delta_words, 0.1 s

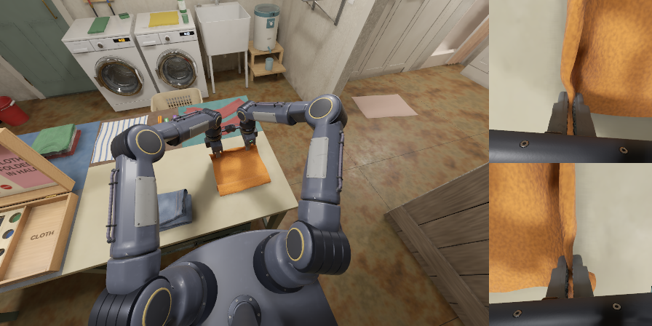R 14 688 564, 0 100 0, -28 1 96, 5. L -130 689 521, 1 100 -1, 28 -1 -96, 6. Base. Head -16 56. Camera 1556, 0 83 56, 100 0 0

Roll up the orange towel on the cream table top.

R left 1 up 39 tipaway 2 ccw 1 tipleft 1 close 1 L up 40 tipaway 2 tipleft 1 close 1 B500500500
